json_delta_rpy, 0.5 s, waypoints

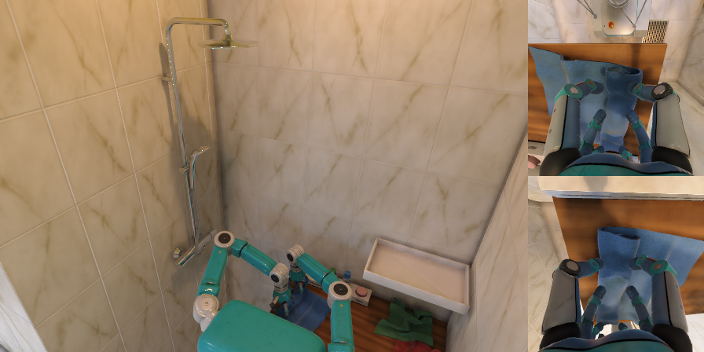R 493 52 61, 0 -11 -99, -71 -70 8, 48, tips 0 -31 123, 31 0 123, 0 31 122, -31 0 123. L 348 63 60, 0 -13 -99, -70 71 -9, 48, tips 0 31 123, 31 0 123, 0 -30 123, -31 0 122. Base. Camera -615 -357 1357, 77 42 -49, 47 -88 0

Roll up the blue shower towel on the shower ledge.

{"right": {"position": {"x": 2.0, "y": 15.4, "z": -31.3}, "rotation": {"roll": -3.2, "pitch": -0.2, "yaw": 0.0}, "grip": 0.39, "thumb": {"thumb_x": 0.0, "thumb_y": -0.5, "thumb_z": 1.0}, "index": {"index_x": 0.3, "index_y": 0.0, "index_z": 1.0}, "middle": {"middle_x": 0.0, "middle_y": 1.4, "middle_z": 1.0}, "ring": {"ring_x": -1.4, "ring_y": 0.0, "ring_z": 1.0}}, "left": {"position": {"x": 3.7, "y": 26.3, "z": -30.4}, "rotation": {"roll": -3.1, "pitch": 0.0, "yaw": 0.0}, "grip": 0.40, "thumb": {"thumb_x": 0.0, "thumb_y": 0.5, "thumb_z": 1.0}, "index": {"index_x": 0.4, "index_y": 0.0, "index_z": 1.0}, "middle": {"middle_x": 0.0, "middle_y": -1.2, "middle_z": 0.7}, "ring": {"ring_x": -1.4, "ring_y": 0.0, "ring_z": 1.0}}}
